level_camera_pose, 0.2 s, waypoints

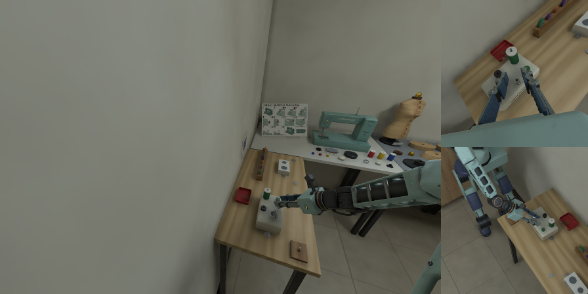R 277 589 507, -44 69 57, 79 0 61, 36. Camera 703, 0 52 86, 100 0 0
R569647377456569557579500561036

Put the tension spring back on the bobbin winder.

R569652377455569557579500561030
